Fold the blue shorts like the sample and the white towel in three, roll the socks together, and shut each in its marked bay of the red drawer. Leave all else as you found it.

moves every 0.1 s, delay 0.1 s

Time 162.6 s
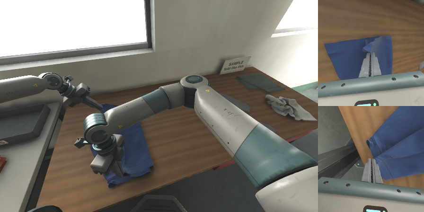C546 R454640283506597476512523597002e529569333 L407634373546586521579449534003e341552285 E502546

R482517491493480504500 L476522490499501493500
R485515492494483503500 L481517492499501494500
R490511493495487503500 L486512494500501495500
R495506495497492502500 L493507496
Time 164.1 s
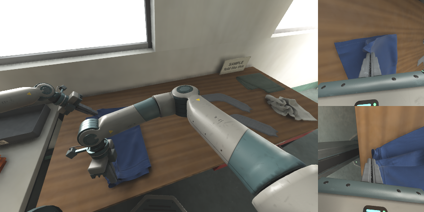C546 R449645281508595470491531595002e523575330 L401641370553583519576444533003e340556281 E502546

R501499499
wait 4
R500501499500499500500 L498500498
R498502498499498500500 L495503497500500499500
R495505496499496501500 L491506495500500498500
R493506495498495501500 L487509494500500497500
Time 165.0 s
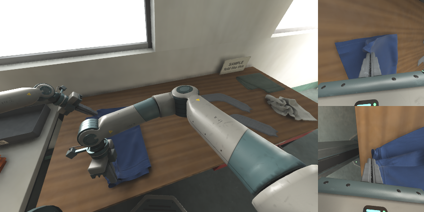C546 R448646281509595470489531594002e522576329 L399643370554582519575443533003e339557280 E502546

R491508495498495501500 L484511493500500496500
R491508495498494501500 L484511493500501496500
R491507495498494502500 L484511493501501496500
R492507495498494502500 L485511493501501496500
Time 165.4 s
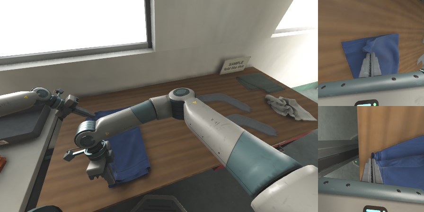C546 R446649280510594468483533593002e519578327 L395646368557580519573440533003e339559278 E502546

R492506495498495502500 L485511492501501495500
R492506494498495502500 L485510493501501495500
R493505495498495502500 L487509494501500495500
R495503496498496501500 L490507495500500496500
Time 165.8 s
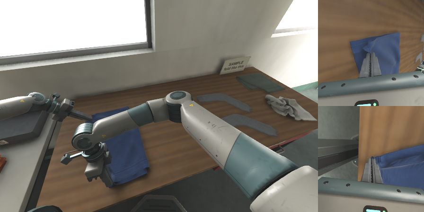C546 R442651278510594466476535590002e517580326 L389651366562576519570435531003e338562277 E502546

R498501497499497501500
L498501498
hold
hold
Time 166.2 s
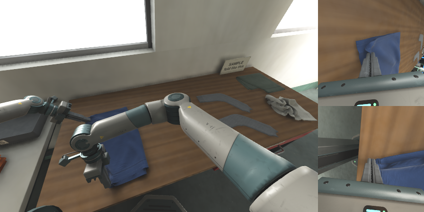C546 R442652278510593466473536589002e516581325 L387652365564575519568434532003e339563277 E502546

hold
R500500499500500500526 L501498499501500500525
hold
hold
